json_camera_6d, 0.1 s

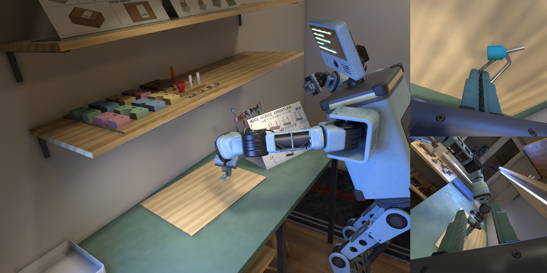R 542 -249 1666, -58 39 -71, -50 -87 -7, 36. L 121 192 1622, 15 72 67, -93 -12 34, 3. Base. Camera 916, -12 -91 -40
{"right": {"position": [0.542, -0.249, 1.666], "rotation": [0.644, -0.315, -0.697, -0.495, -0.866, -0.066], "gripper": 0.036}, "left": {"position": [0.121, 0.192, 1.622], "rotation": [-0.329, 0.679, -0.657, -0.932, -0.121, 0.342], "gripper": 0.003}, "base": [0.000, 0.000, 0.000]}

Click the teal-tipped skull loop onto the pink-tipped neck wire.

{"right": {"position": [0.542, -0.249, 1.666], "rotation": [0.644, -0.315, -0.697, -0.496, -0.866, -0.066], "gripper": 0.036}, "left": {"position": [0.134, 0.178, 1.624], "rotation": [-0.470, 0.678, -0.565, -0.867, -0.235, 0.440], "gripper": 0.000}, "base": [0.000, 0.000, 0.000]}
